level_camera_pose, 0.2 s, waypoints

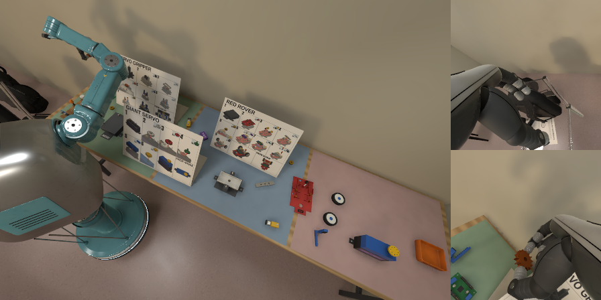R -664 672 950, -1 100 1, 26 -1 97, 17, tips 17 22 106, 18 63 109, 6 45 64. L -1141 526 597, 0 100 0, 45 0 -89, 69, tips 15 -5 124, 24 -88 126, 7 -88 125. Base. Camera 949, 8 86 51, 100 -9 0
R334668488499600501526499597017t500500500i500500500m500500500 L215631399500600500545500411069t500500500i500500500m500500500 B500500500

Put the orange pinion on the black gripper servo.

R334665485499600500522500598002t500502499i501495498
